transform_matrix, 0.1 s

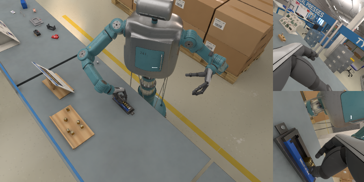R 401 -112 54, 25 42 -87, -84 54 3, 16, tips 15 25 125, 16 68 126, 6 43 67. L 417 281 384, 39 -89 -25, -90 -42 8, 96, tips 15 12 123, 21 -106 124, 4 -106 125. Base. Camera 1203 133 1251, -60 -12 -79, -23 97 3
right matrix: -0.482 -0.841 0.247 0.401 -0.726 0.541 0.425 -0.112 -0.491 0.025 -0.871 0.054; gripper: 0.016; thumb: 0.015 0.025 0.125; index: 0.016 0.068 0.126; middle: 0.006 0.043 0.067
left matrix: 0.171 -0.905 0.390 0.417 -0.193 -0.419 -0.887 0.281 0.966 0.077 -0.246 0.384; gripper: 0.096; thumb: 0.015 0.012 0.123; index: 0.021 -0.106 0.124; middle: 0.004 -0.106 0.125
base: 0.000 0.000 0.000

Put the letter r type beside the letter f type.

right matrix: -0.555 -0.786 0.273 0.406 -0.687 0.618 0.382 -0.119 -0.469 0.025 -0.883 0.074; gripper: 0.017; thumb: 0.015 0.024 0.125; index: 0.015 0.070 0.126; middle: 0.006 0.042 0.071
